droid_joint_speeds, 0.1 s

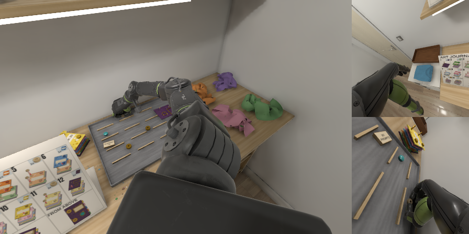R joints 40 66 -55 47 122 -40 -88, 496 -609 5, 18 -25 -95, 81 58 0, 4, tips 18 32 106, 19 60 108, 6 43 70, -10 40 62, -21 39 56. L joints 126 43 -82 87 89 -98 43, 497 221 524, 0 0 -100, -100 0 0, 96, tips 15 12 123, 21 -106 124, 4 -106 125, -13 -107 122, -28 -104 102. Torso joints 448. Base. Head -75 45. Camera 44 -81 620, 18 -69 -70, -97 -26 0

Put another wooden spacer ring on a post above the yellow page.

[0.00, -0.01, 0.00, -0.01, 0.00, 0.00, 0.00, 0.99, 0.000, 0.000, 0.000, 0.000, 0.000, 0.000, 0.000, 0.000, 0.000, 0.000, 0.000, 0.000, -0.004, 0.012, -0.010, 0.00, 0.00, 0.00, 0.00, 0.00, 0.00, 0.00, 0.00, 0.000, 0.000, 0.000, 0.000, 0.000, 0.000, 0.000, 0.000, 0.000, 0.000, 0.000, 0.000, 0.000, 0.000, 0.000, 0.000, 0.000, 0.000, 0.00, 0.00, 0.00]
